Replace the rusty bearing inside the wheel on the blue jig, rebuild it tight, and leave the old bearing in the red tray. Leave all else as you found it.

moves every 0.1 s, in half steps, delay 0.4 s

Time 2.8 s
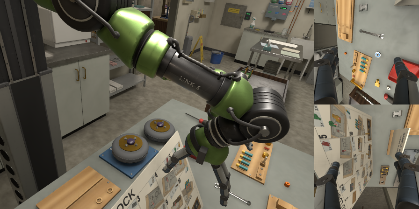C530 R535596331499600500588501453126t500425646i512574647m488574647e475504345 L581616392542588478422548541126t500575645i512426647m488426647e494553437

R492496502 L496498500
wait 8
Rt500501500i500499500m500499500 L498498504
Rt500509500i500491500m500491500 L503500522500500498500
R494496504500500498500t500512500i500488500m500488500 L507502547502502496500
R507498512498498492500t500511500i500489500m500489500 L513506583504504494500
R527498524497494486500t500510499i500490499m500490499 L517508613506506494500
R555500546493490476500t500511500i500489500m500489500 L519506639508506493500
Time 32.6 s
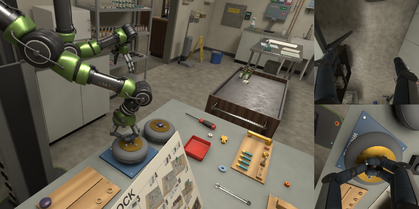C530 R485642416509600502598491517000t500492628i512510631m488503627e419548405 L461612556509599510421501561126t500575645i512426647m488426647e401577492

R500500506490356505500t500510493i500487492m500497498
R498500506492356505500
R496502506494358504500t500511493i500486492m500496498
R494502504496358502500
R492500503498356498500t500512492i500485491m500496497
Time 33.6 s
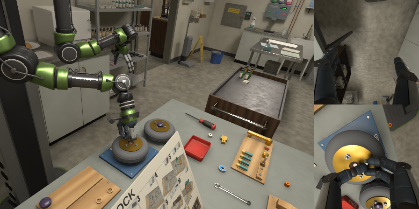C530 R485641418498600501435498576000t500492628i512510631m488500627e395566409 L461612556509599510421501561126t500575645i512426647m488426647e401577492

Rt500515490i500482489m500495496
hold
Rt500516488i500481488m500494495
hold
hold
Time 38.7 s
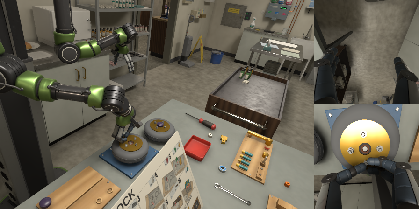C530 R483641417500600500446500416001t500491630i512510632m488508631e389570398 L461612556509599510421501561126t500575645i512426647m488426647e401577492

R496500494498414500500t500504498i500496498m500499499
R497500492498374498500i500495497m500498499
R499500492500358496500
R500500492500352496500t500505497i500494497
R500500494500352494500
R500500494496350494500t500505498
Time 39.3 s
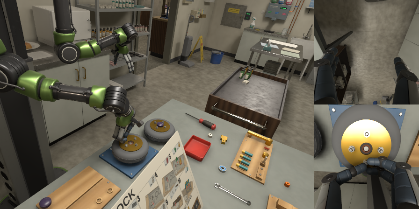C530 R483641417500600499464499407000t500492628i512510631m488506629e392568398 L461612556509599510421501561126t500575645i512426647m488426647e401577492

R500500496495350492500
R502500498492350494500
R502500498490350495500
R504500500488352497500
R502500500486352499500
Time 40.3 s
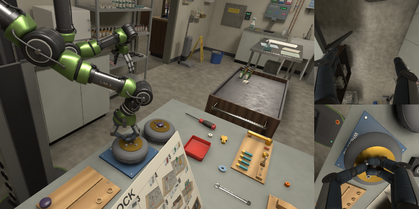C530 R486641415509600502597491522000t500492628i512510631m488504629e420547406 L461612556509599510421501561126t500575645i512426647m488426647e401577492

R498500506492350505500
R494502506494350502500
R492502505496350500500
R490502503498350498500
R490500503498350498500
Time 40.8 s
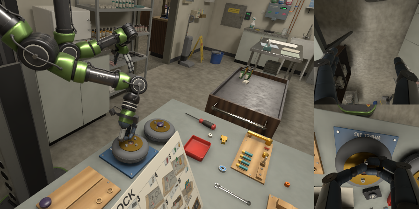C530 R486641417502600502524497597000t500492628i512510631m488504629e411555412 L461612556509599510421501561126t500575645i512426647m488426647e401577492

R490500501500358496500
R490500499500368496500
R492500500500390496500
R494500498500430496500
hold
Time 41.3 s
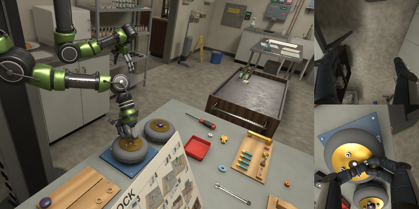C530 R485641418498600500425498566000t500492628i512510631m488504629e391568407 L461612556509599510421501561126t500575645i512426647m488426647e401577492

R498500500
R498500500
hold
Rt500504499i500493496
R498500500500502498500t500502500i500497499
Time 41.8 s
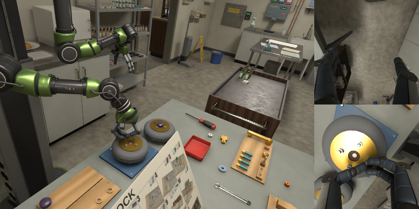C530 R484641418500600499400500502000t500492628i512510632m488504629e383572402 L461612556509599510421501561126t500575645i512426647m488426647e401577492

R498500500500508500500t500499500i500501500m500501500
R498498500500538500500t500498500i500502500m500502500
R500496498502574500500t500496500i500504500m500504500
R502492498500606500500t500495500i500505500m500505500
R504490496500628500500t500491500i500506499m500510501
R506490498498640498500t500491500m500509501
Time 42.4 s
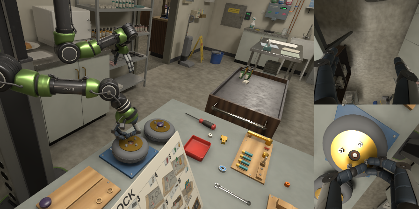C530 R484641418500600499400500502000t500492629i512510632m488504629e383572402 L461612556509599510421501561126t500575645i512426647m488426647e401577492

R506492496498648498500t500495501
R506494494498648498500i500501500m500504501
R504494492500650498500
R500496492502648496500
R497496490504648494500
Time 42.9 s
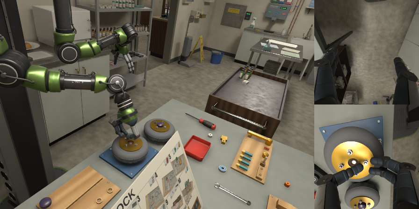C530 R485640418499600501428499569014t500483629i512516631m488513629e391568407 L461612556509599510421501561126t500575645i512426647m488426647e401577492

R495496490504648494500
R493496490506648496500
R493496492508648497500
R490498493510648499500
R488498493510648501500
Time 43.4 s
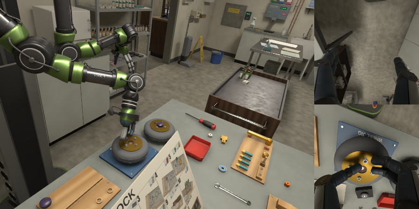C530 R486640417503600501528498596018t500482629i512517631m488516630e410556412 L461612556509599510421501561126t500575645i512426647m488426647e401577492

R488498495510648503500
R488498497510648505500
R488498499508648506500
R490498501507648508500
R490498503505648508500
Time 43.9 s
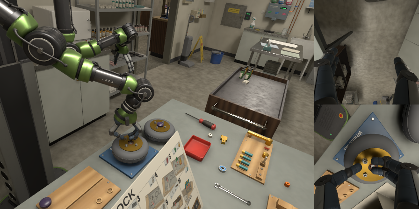C530 R485640416507600501598493518018t500482629i512517631m488516630e420547406 L461612556509599510421501561126t500575645i512426647m488426647e401577492

R492498505506648506500
R492500505504648504500
R492504505504648502500
R494508508502650502500
R496508508502630500500
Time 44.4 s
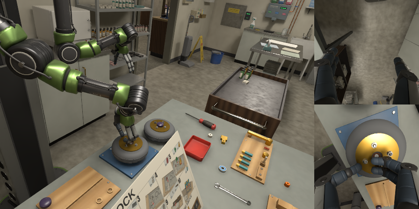C530 R484640416503600499561497421018t500482629i512517631m488516630e410557399 L461612556509599510421501561126t500575645i512426647m488426647e401577492

R498504506502586498500
hold
hold
hold
hold
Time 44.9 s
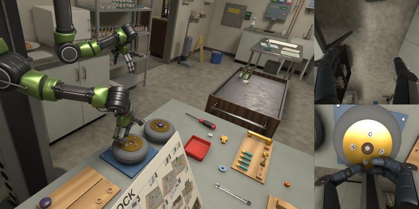C530 R483641417499600499459499409018t500482629i512517631m488516630e391569398 L461612556509599510421501561126t500575645i512426647m488426647e401577492

Rt500502500i500497500m500498500
Rt500505500i500495500m500495500
Ri500495500
Rt500505500i500495500m500495500
Rt500505500i500495500m500495500
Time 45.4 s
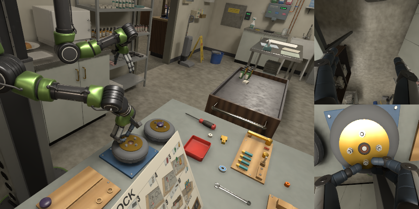C530 R483641418500600500444500417018t500482629i512517631m488516630e388570398 L461612556509599510421501561126t500575645i512426647m488426647e401577492

Rt500505500i500495500m500495500
Rt500505500i500495500m500495500
Rt500499500i500499500m500495500
Rt500501499i500498499m500500499
Rt500503498i500497498m500500499
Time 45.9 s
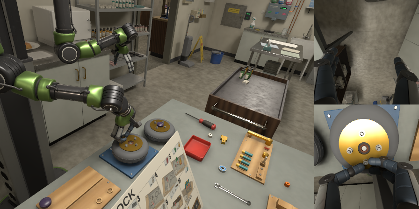C530 R483641418500600500444500417006t500488629i512511631m488511630e388570398 L461612556509599510421501561126t500575645i512426647m488426647e401577492

R498500500500498500500t500504498i500497498
R498500496500460500500i500496498m500499500
R496500494498412500500t500503499
R498500492498374498500t500504498m500499499
R498500492500356498500i500495497m500499499
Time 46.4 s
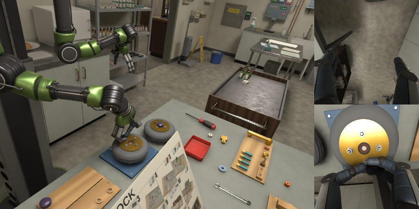C530 R483641417500600500444500417000t500491629i512509631m488506630e388570398 L461612556509599510421501561126t500575645i512426647m488426647e401577492

R500500492500350496500t500505498i500494497m500498499
R500500492500350494500
R500500494496350494500
R502500496495350492500
R502500498492350494500
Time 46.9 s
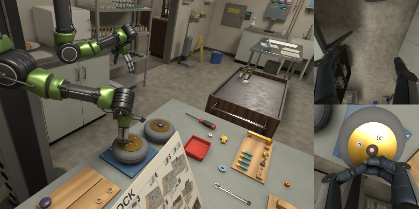C530 R483641416502600499512498401000t500491628i512509631m488505629e399565397 L461612556509599510421501561126t500575645i512426647m488426647e401577492

R504500498490350493500
R502500500488350497500
R502500502488348499500t500505498i500492496
R502500504486348501500
R502500504486348503500
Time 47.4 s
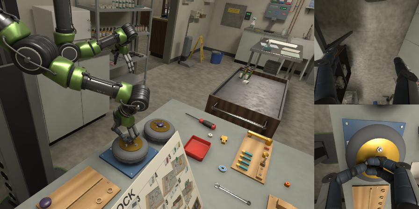C530 R485641415509600501594492466000t500492628i512510632m488504629e415553401 L461612556509599510421501561126t500575645i512426647m488426647e401577492

R500500506488350505500
R500500506490350507500
R498500506490350507500
R496502506492348505500
R494502506494348504500
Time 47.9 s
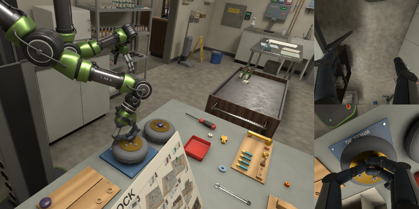C530 R486641416507600503572493569000t500492629i512510632m488504629e418549409 L461612556509599510421501561126t500575645i512426647m488426647e401577492

R492502505496348502500
R490502503498348500500
R490502503498350498500
R490502501500358496500
R490500499500368496500
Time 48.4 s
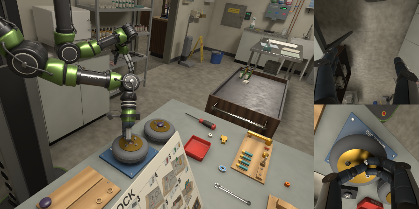C530 R486641418499600501471499596000t500492629i512510632m488504629e403561411 L461612556509599510421501561126t500575645i512426647m488426647e401577492

R492500498500390496500
R494500498500428496500
hold
hold
hold
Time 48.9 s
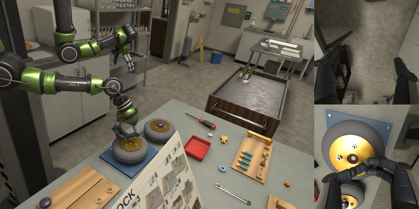C530 R485641418498600500403498523000t500492629i512510632m488504629e386571404 L461612556509599510421501561126t500575645i512426647m488426647e401577492

hold
R496500498500504498500t500504498i500493496m500499500
R498500498500514500500t500502499i500497498
R498498498500546500500t500499500i500501500m500501500
R500496498502580500500t500498500i500502500m500502500
R502494498500612500500t500496500i500504500m500504500
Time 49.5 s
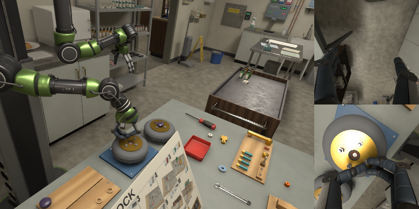C530 R484641418500600499400500500000t500492629i512510632m488504629e383572402 L461612556509599510421501561126t500575645i512426647m488426647e401577492

R504492498500632500500t500496500i500505500m500505500
R506492496498644498500t500491500i500507499m500510501
R508492497498648498500t500493500i500505499m500509501
R506494494500650498500i500503499m500508501
R502496492500650496500t500499501m500504501
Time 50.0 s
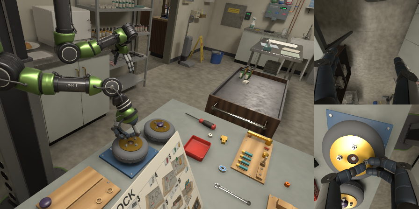C530 R484641418499600500408499538001t500490629i512511632m488505629e386571404 L461612556509599510421501561126t500575645i512426647m488426647e401577492

R499496490502650496500
R497496490502648494500i500499500
R495496490504648494500
R493496492506648496500
R493496492508650497500
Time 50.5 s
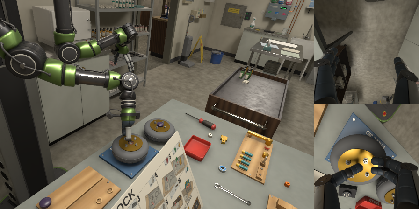C530 R486640418501600501490499600017t500482629i512518631m488516630e404561411 L461612556509599510421501561126t500575645i512426647m488426647e401577492

R490496493510650499500
R488498493510650501500
R488498495510648503500
R488498497510648505500
R490496499510648507500
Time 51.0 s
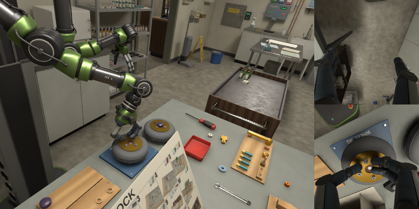C530 R486640416506600501584494554017t500482630i512517631m488516630e419548409 L461612556509599510421501561126t500575645i512426647m488426647e401577492

R490498501507648508500
R492498503505650508500
R492500505504650506500
R492500507504650504500
R492504507504648502500
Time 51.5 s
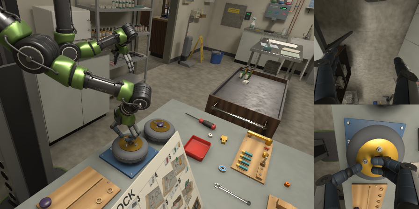C530 R484640415506600500586495449017t500482630i512517631m488516630e415553401 L461612556509599510421501561126t500575645i512426647m488426647e401577492

R494506508502648500500
R496506508502622498500
R498502506502576498500
R500500502
hold
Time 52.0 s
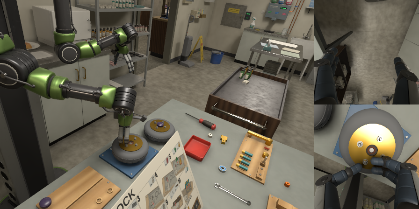C530 R483640416500600499493499400017t500482630i512517631m488516630e397566397 L461612556509599510421501561126t500575645i512426647m488426647e401577492

hold
hold
Rt500505499i500496500m500496500
Ri500495500
Rt500505500i500495500m500495500
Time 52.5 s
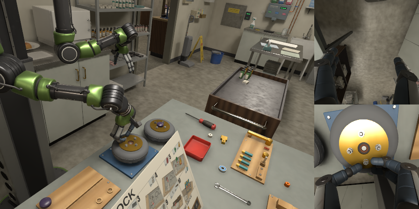C530 R483641418500600500442500419017t500482630i512517631m488516630e388570398 L461612556509599510421501561126t500575645i512426647m488426647e401577492

Rt500505500i500495500m500495500
Rt500505500i500495500m500495500
Rt500505500i500495500m500495500
Rt500499500i500495500m500495500
Rt500501500i500499499m500498500
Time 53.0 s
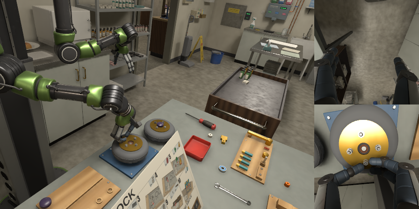C530 R483641417500600500442500419009t500487629i512513631m488513630e388570398 L461612556509599510421501561126t500575645i512426647m488426647e401577492

Rt500502498i500498498m500500499
Rt500505498i500498498m500500499
R498500500500494500500i500496498
R496500496498456500500
R496500494498412498500t500504498m500499499
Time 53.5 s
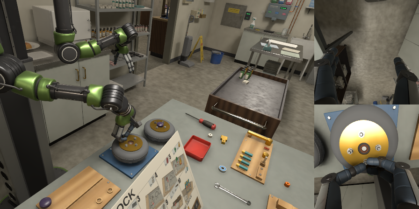C530 R483641417500600500442500419001t500489630i512508631m488506630e388570398 L461612556509599510421501561126t500575645i512426647m488426647e401577492

R497500492500378498500i500494497m500498499
R499500492500364498500t500505497
R499500492500360496500m500498499
R500500492500360496500
R500500494498360494500i500493496
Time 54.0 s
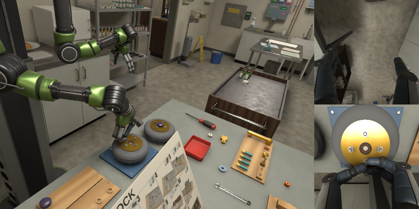C530 R483641417500600499460499408000t500492629i512510631m488506629e391569398 L461612556509599510421501561126t500575645i512426647m488426647e401577492

R500500494496360494500
R502500496495360492500
R502500498492360494500
R504500498490360495500
R504500500488360497500
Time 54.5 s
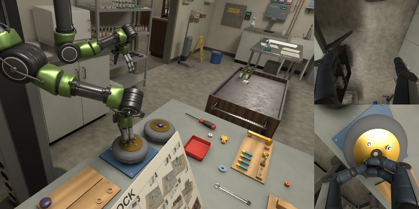C530 R484641416505600500556498417000t500492628i512510631m488504628e409558398 L461612556509599510421501561126t500575645i512426647m488426647e401577492

R504498500488360499500
R502500502488360501500
R502500504488360503500
R500500504488360505500
R500500506490360505500
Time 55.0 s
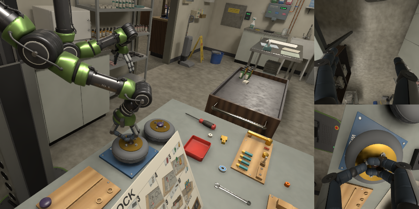C530 R485641415509600503599491505000t500492628i512510631m488504628e420548405 L461612556509599510421501561126t500575645i512426647m488426647e401577492

R498500506492360505500
R496500506492360505500
R494500506494360504500
R494500506496360502500
R492500503498360500500
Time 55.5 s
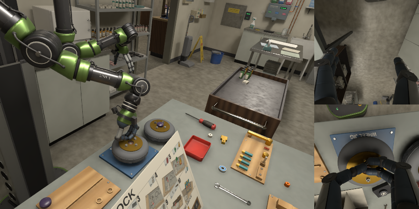C530 R486641416504600503547496588000t500492628i512510631m488504628e414552411 L461612556509599510421501561126t500575645i512426647m488426647e401577492

R492500502498360498500
R490500501498360498500
R490500499500366496500
R492500500500372496500
R494500498500404496500
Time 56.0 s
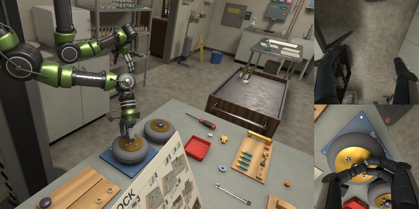C530 R486641418498600501450498586000t500492628i512510631m488504628e397565409 L461612556509599510421501561126t500575645i512426647m488426647e401577492

hold
hold
R496500500502494498500
hold
hold
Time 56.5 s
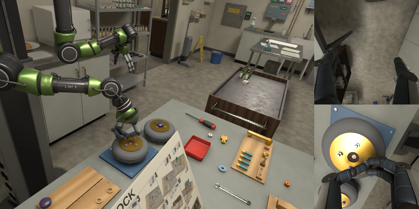C530 R484641418499600499401499510000t500492628i512510631m488504628e384572403 L461612556509599510421501561126t500575645i512426647m488426647e401577492

R498500498
R498500498500502500500t500503499i500495497
R498498498500506500500t500501500i500499500
R498498500500520500500t500499500i500501500m500501500
R500496500500554500500t500497500i500503500m500503500
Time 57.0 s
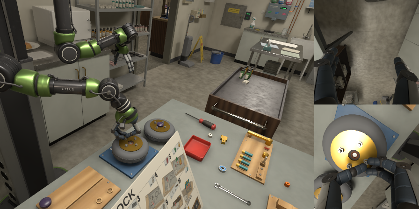C530 R484641418500600500400500500000t500492628i512510631m488504628e383572402 L461612556509599510421501561126t500575645i512426647m488426647e401577492

R502494500500590500500t500496500i500504500m500504500
R504492498500618500500t500494500i500506500m500508501
R506492496498636500500t500493501i500505500m500509502
R506494496498644500500t500494501m500508502
R506494494498648498500i500502499
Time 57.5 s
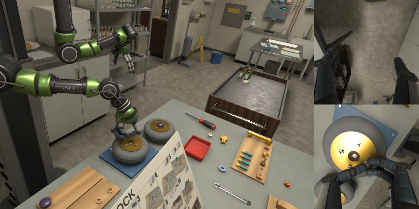C530 R484641418499600500401499512000t500491628i512511631m488505628e383572403 L461612556509599510421501561126t500575645i512426647m488426647e401577492

R504496492500648498500m500503501
R500496492500648496500
R499496490502648496500
R495496490504648494500
R495496490506648494500
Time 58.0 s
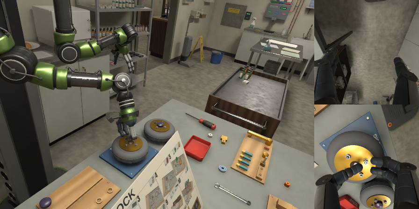C530 R486640418499600501453499588016t500483629i512517631m488515630e397565409 L461612556509599510421501561126t500575645i512426647m488426647e401577492

R493496492506646496500
R493496492508646498500
R490496493510646501500
R488498495510648501500
R488498495510648503500
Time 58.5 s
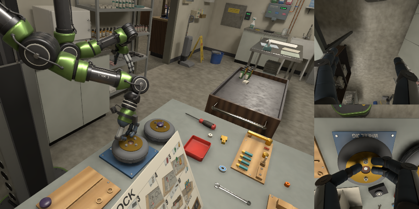C530 R486640416505600502557496582017t500482629i512517630m488516631e415552411 L461612556509599510421501561126t500575645i512426647m488426647e401577492

R488498497508648506500
R490498499508646506500
R490498503507646508500
R490498505506648506500
R490498505506648506500
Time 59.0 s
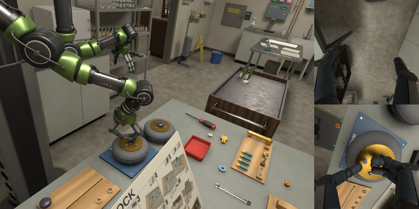C530 R485640415507600501599493487017t500482629i512517630m488516631e419549404 L461612556509599510421501561126t500575645i512426647m488426647e401577492

R492500507504648504500
R494504506504648502500
R496506508502644500500
R496504506502608498500
R498502504502560498500
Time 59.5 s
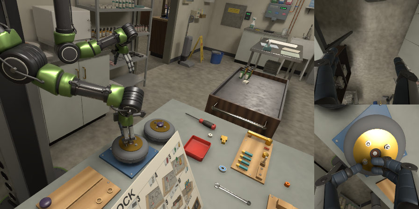C530 R484640416502600499534498406017t500482629i512517630m488516631e405561397 L461612556509599510421501561126t500575645i512426647m488426647e401577492

R498500502500522498500
R498500500
hold
hold
Rt500505500i500495500m500495500
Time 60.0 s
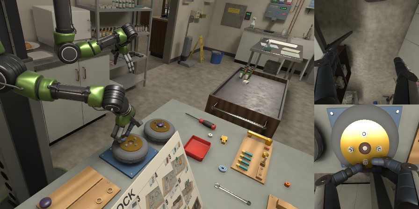C530 R483641417500600500448500415017t500482629i512517630m488516631e389570398 L461612556509599510421501561126t500575645i512426647m488426647e401577492

hold
Rt500505500m500495500
Rt500505500i500495500m500495500
Rt500505500i500495500m500495500
Rt500505500i500495500m500495500
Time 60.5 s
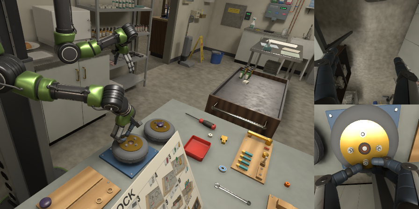C530 R483641417500600500446500416016t500483629i512517630m488516631e388570398 L461612556509599510421501561126t500575645i512426647m488426647e401577492

Rt500499500i500495500m500495500
Rt500501499i500499499m500500499
Rt500503498i500497498m500499499
Rt500505497m500499498
R498500498500482500500t500505498i500496498m500498499
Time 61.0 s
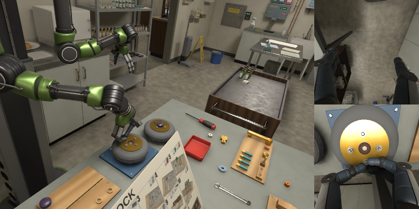C530 R483641417500600500446500416001t500491630i512510631m488508631e388570398 L461612556509599510421501561126t500575645i512426647m488426647e401577492

R496500496500436500500t500505498m500498499
R497500492500392500500t500504499i500496498
R498500492500364498500t500504498
R499500490500354498500i500495497
R500500492498350496500t500505497i500494497m500499499
